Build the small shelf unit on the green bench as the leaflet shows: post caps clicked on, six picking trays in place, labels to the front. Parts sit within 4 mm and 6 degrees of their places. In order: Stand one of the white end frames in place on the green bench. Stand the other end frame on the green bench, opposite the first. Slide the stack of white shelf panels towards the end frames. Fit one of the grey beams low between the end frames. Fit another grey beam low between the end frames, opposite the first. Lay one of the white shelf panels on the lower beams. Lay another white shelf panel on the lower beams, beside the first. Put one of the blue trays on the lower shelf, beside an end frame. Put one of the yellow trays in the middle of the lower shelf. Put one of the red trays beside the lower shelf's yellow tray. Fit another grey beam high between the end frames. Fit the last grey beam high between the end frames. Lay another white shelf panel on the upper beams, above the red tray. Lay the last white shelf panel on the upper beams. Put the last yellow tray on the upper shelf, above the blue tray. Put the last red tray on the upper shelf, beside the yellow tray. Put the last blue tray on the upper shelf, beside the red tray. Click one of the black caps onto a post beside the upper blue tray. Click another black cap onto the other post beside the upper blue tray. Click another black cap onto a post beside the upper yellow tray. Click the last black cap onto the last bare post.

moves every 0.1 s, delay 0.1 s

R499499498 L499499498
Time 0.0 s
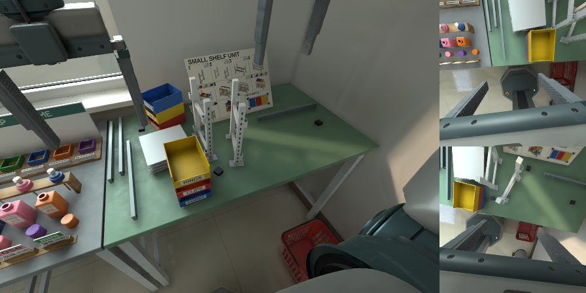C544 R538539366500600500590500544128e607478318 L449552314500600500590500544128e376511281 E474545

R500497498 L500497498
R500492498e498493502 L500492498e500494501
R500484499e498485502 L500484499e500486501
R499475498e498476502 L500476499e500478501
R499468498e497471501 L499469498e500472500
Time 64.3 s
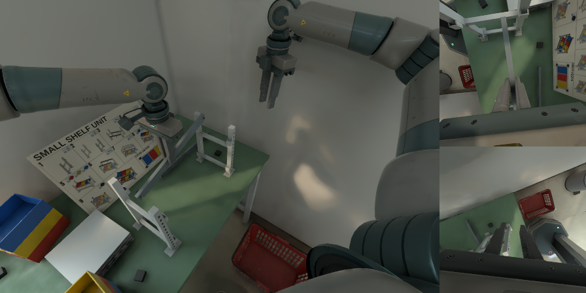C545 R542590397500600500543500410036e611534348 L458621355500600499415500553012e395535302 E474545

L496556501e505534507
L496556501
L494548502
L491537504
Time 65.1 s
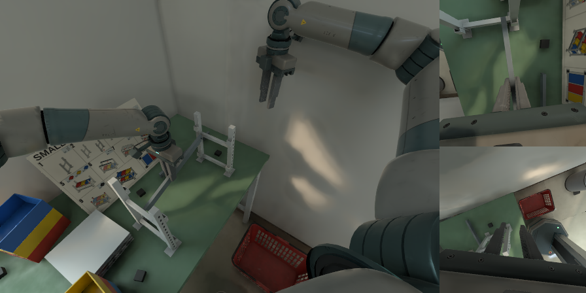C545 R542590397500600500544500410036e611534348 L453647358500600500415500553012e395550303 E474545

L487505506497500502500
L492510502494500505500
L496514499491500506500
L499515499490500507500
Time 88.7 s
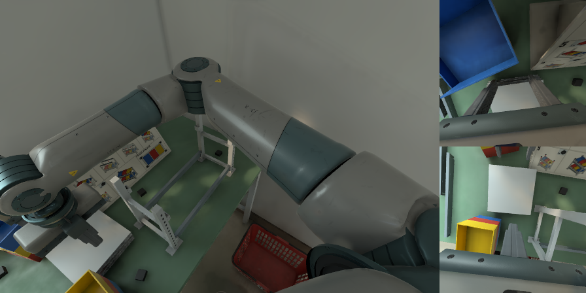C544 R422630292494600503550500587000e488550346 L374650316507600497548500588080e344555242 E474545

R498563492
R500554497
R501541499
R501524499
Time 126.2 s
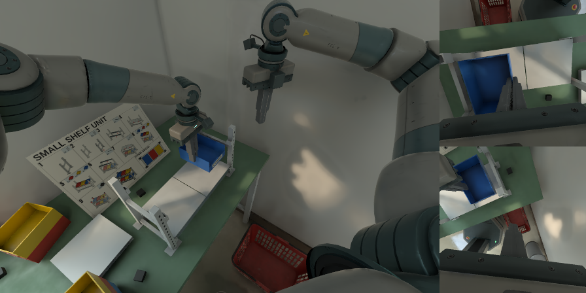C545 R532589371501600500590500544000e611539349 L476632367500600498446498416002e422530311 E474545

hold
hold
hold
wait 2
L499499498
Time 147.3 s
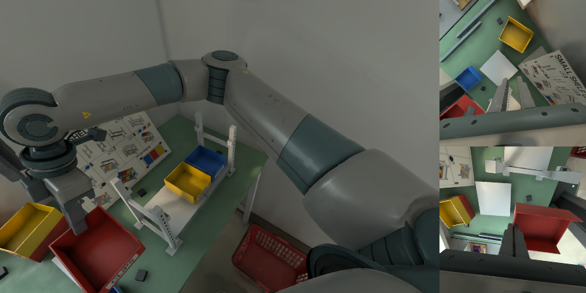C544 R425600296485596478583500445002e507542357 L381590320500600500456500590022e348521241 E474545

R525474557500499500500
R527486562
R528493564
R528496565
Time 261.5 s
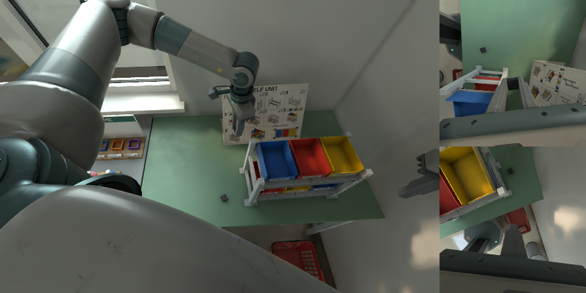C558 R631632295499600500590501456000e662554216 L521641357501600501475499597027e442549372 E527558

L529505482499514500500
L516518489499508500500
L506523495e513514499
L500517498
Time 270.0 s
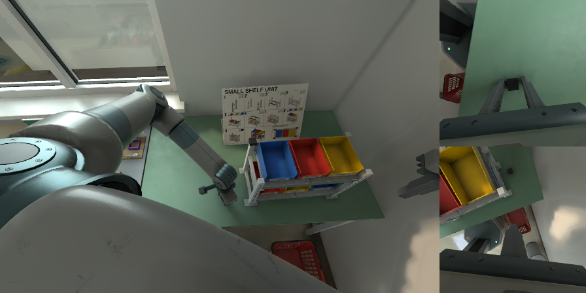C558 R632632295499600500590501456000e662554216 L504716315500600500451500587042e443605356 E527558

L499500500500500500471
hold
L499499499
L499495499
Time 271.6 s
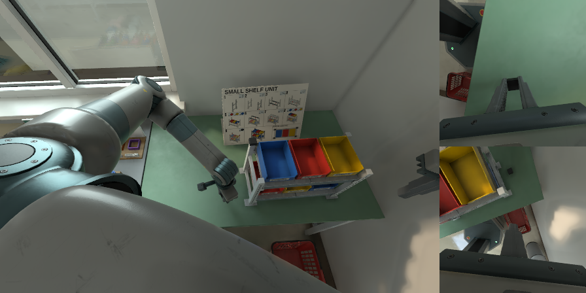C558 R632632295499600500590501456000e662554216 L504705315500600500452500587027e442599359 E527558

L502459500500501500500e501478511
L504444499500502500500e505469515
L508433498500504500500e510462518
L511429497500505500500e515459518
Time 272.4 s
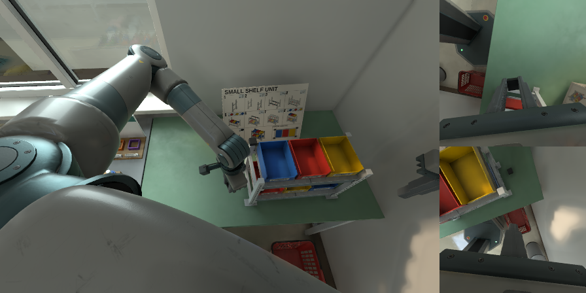C558 R632632295499600500590501456000e662554216 L511666314500600500459500591027e449577368 E527558

L522429496500509500500e530449510
L528432495500512500500e534449508
L536442494500515500500e542453503
L541455494500517501500
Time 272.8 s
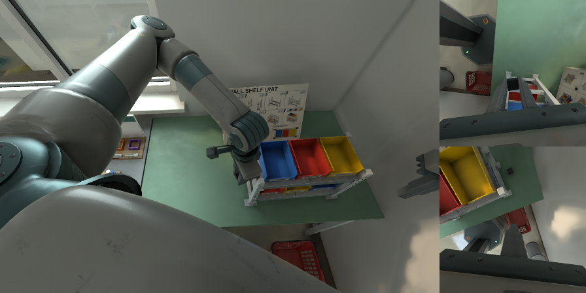C558 R632632295499600500590501456000e663554216 L519644313501600501471500596027e460561371 E527558

L543480493499518501500
L541503493499517500500
L529520495500512499500
L515525498
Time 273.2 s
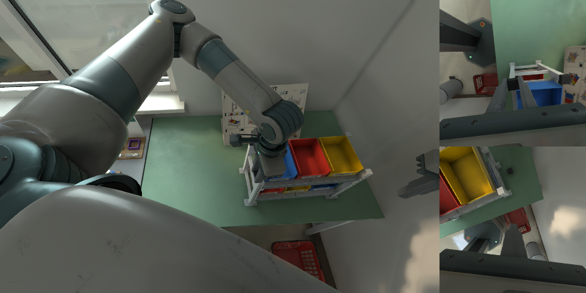C558 R631632295499600500590501456000e662554216 L532641312499600500489500599027e473558369 E527558

L505519499
L500510499500501499500
hold
hold
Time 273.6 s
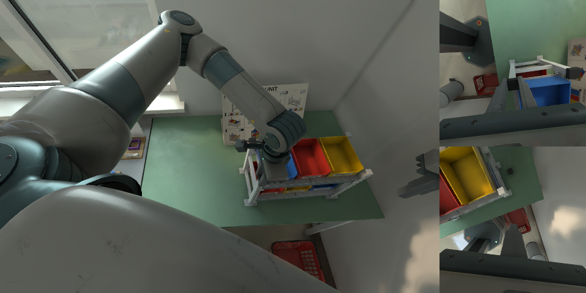C558 R631632295499600500590501456000e662554216 L534646311500600500491500600027e474561368 E527558

hold
hold
hold
L498500500
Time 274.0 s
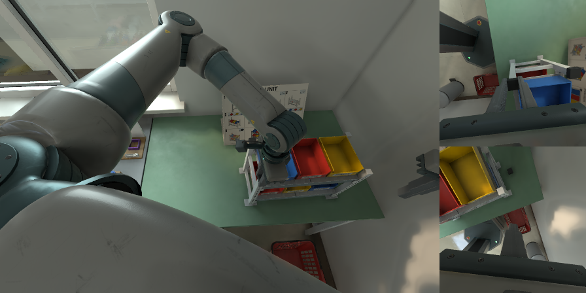C558 R631632295499600500590501456000e662554216 L534646311500600500491500600027e474561368 E527558

L497501499
L497503499
L498505499
L498507500
L499508500
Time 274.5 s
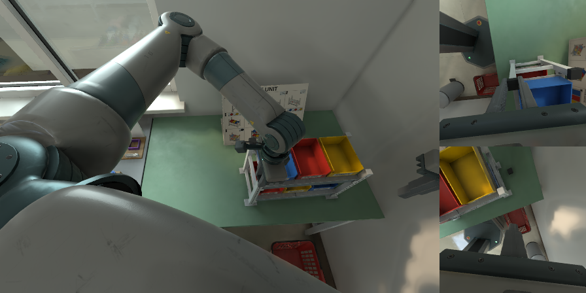C558 R631632295499600500590501456000e662554216 L534648311500600500491500600027e474563368 E527558

L499508500
L499508499
L498508499
L498507499
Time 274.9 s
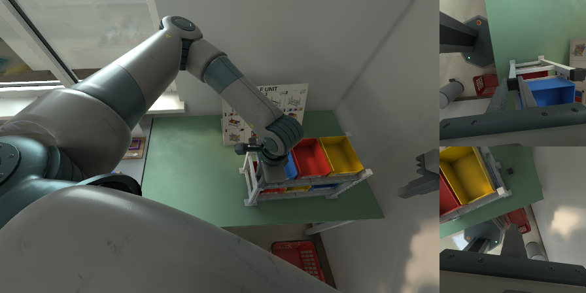C558 R631632295499600500590501456000e662554216 L534650311500600500491500600027e474564368 E527558

L498508499
hold
L498505500
L498503500
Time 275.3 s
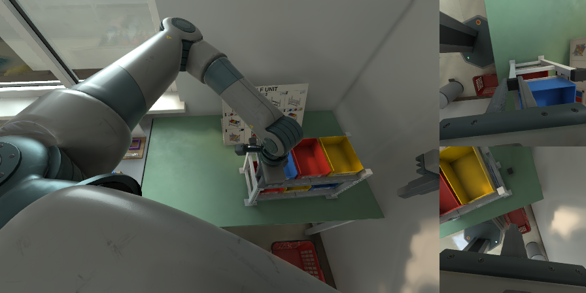C558 R631632295499600500590501456000e662554216 L534651312500600500491500600027e474565368 E527558

L498502500
L498500500
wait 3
L498499500
L498497500
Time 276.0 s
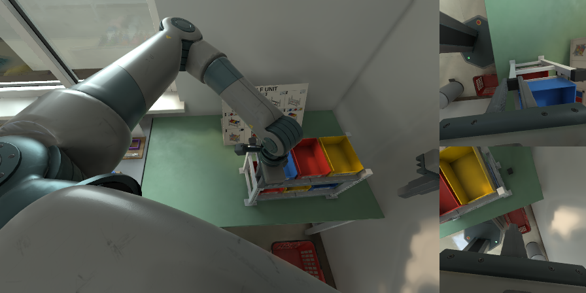C558 R631632295499600500590501456000e662554216 L534650311500600500491500600027e473565368 E527558

hold
hold
hold
L498499499
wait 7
L498499500500500500516
hold
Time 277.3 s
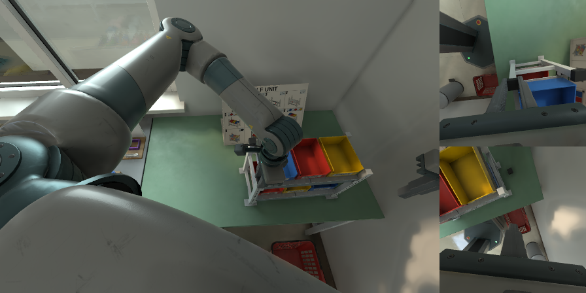C558 R631632295499600500590501456000e662554216 L534650311500600500491500600027e473565368 E527558

hold
hold
hold
hold
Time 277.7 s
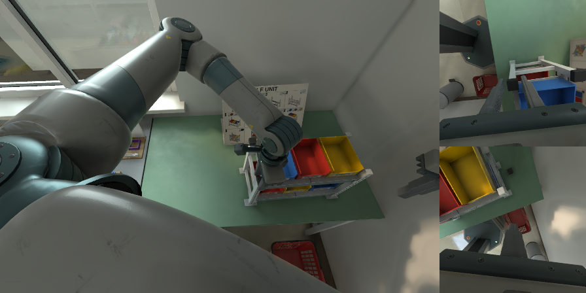C558 R631632295499600500590501456000e662554216 L534650311500600500491500600043e473565368 E527558

hold
L499498499
L499493499
L499485499
L499475499
L498468499
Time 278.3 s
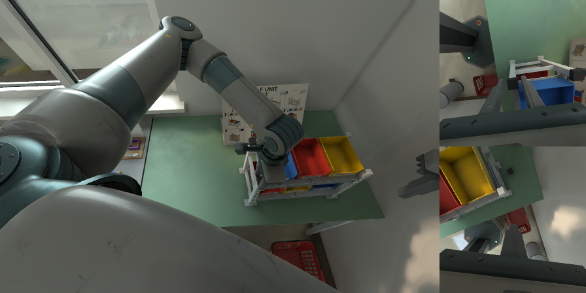C558 R631632295499600500590501456000e662554216 L534648311500600500491500600043e474562368 E527558

L498468500
L498474499
L498484500
hold
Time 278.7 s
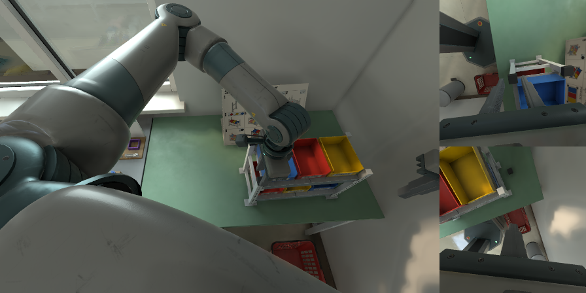C558 R631632295499600500590501456000e662554216 L534638311500600500491500600043e474557369 E527558

hold
hold
L499499499
hold
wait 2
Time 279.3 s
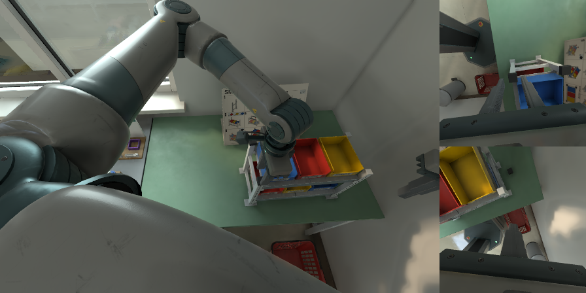C558 R631632295499600500590501456000e662554216 L534637311500600500491500600043e474556369 E527558

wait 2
L499499499 B503500495
B513502482
B525503465
B532503455
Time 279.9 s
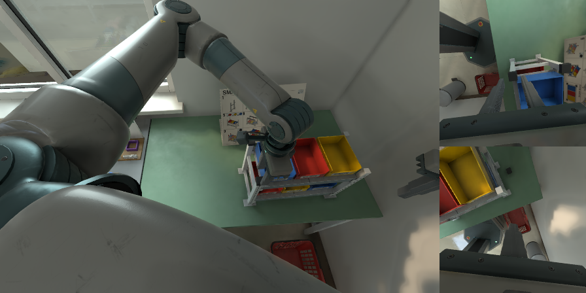C558 R632631295500600501590500456000e664554217 L535637312500600500491500600043e478556373 E527558

B531503457
B523503468
B511501485
hold
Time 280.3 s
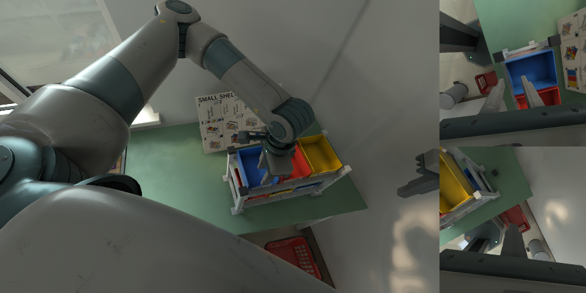C558 R631633294499600499590501456000e661553213 L534638310499600499491501600043e473556366 E527558

hold
hold
hold
hold
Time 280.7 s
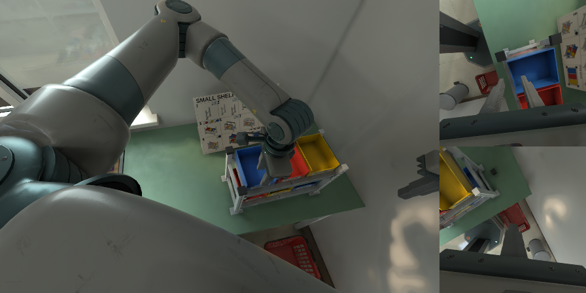C558 R632631295500600501590501456000e663554217 L534637311500600501491500600043e475556370 E527558

hold
hold
hold
hold
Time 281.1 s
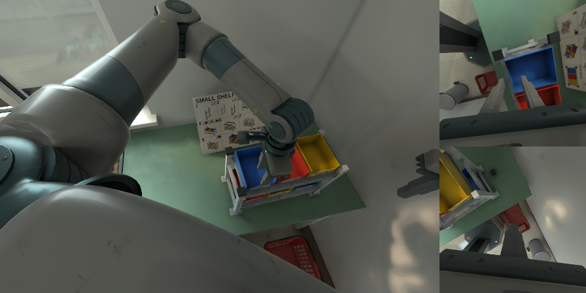C558 R631632294499600500590501456000e662554215 L534637311500600500491500600043e474556368 E527558

L498499499
hold
hold
L499500502
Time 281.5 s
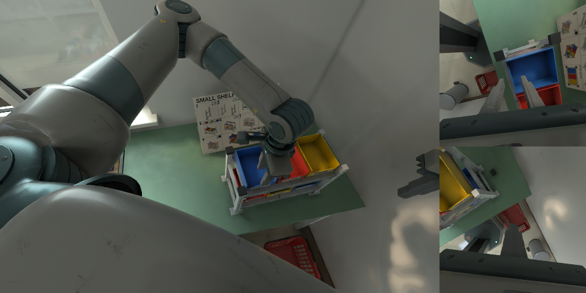C558 R631632295499600500590501456000e662554216 L534637311500600500491500600043e474556369 E527558

L497500508
L495500518
L492499536
L490497552
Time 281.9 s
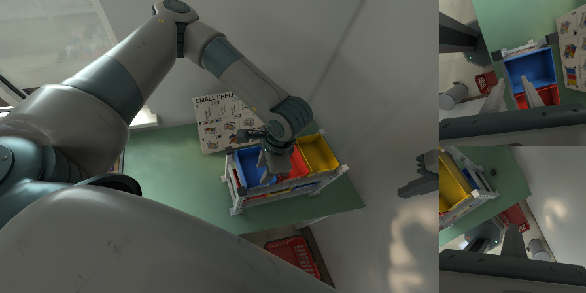C558 R631632295499600500590501456000e662554216 L534638315500600500491500600043e469556370 E527558

L488489562
L488480565
L488470563e460474504
L489468560e464475502
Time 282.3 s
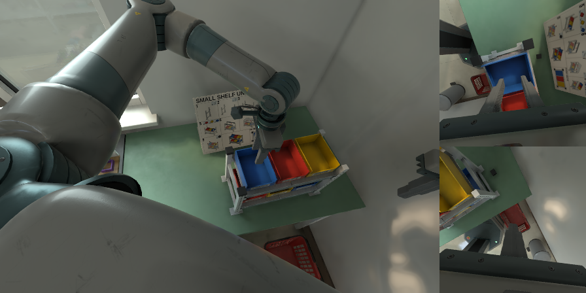C558 R631632295499600500590501456000e662554215 L531634334500600500491500600043e455550372 E527558

L490486554e472487501
L491511549
L492538542
L493554536
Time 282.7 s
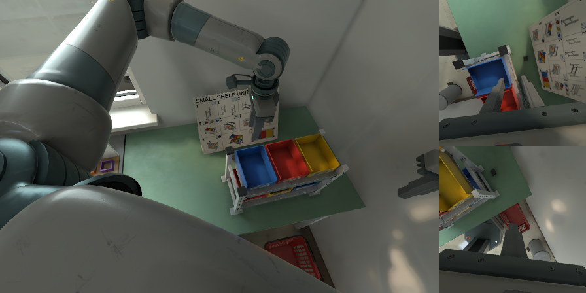C558 R631632295499600500590501456000e662554216 L528631352500600500491500600043e446549373 E527558

L493563531
L494566528
L494568526e502536496
L495568524
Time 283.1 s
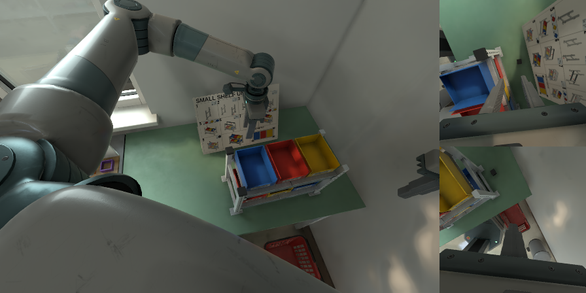C558 R631632294499600500590501456000e662554215 L526651362500600499491501600043e445561371 E527558

L496570519
L497571514
L497572508
L498573503
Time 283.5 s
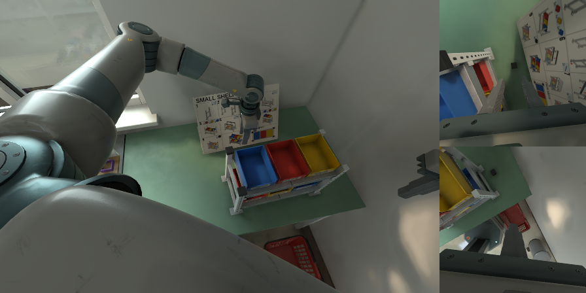C558 R631632294499600500590501456000e662554215 L525670368499600499491501600043e447570370 E527558

L499572500
L499569499e518541485
L499557498
L499543499
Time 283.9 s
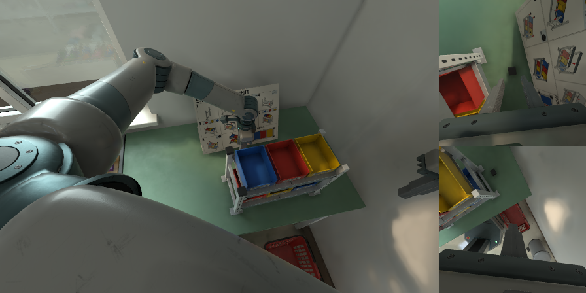C558 R631632294499600500590501456000e662553215 L525697369499600499491501600043e453587365 E527558

L500525499
L499512499
hold
hold
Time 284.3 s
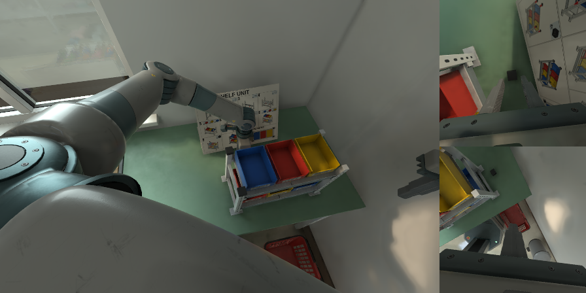C558 R631632294499600500590501456000e662554215 L525705369500600500491500600043e454591363 E527558

hold
L499505499500499500500
L499511499
L499519498
